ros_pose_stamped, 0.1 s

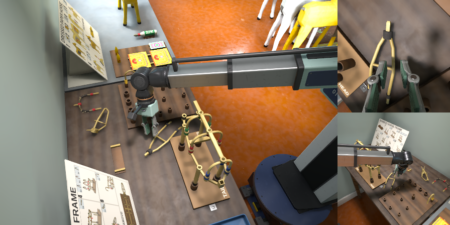R 770 -237 46, -1 40 -91, 72 -63 -29, 25. Base. Camera 884 317 884, -20 -59 -79, -96 29 3
pose: {position: {x: 0.7703, y: -0.2372, z: 0.0456}, orientation: {x: -0.900, y: -0.384, z: -0.075, w: 0.193}}
gripper: {position: 0.0252}
base: {forward: 0.0000, left: 0.0000, turn_left: 0.000}

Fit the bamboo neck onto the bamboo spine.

pose: {position: {x: 0.7693, y: -0.2344, z: 0.0391}, orientation: {x: -0.900, y: -0.384, z: -0.075, w: 0.193}}
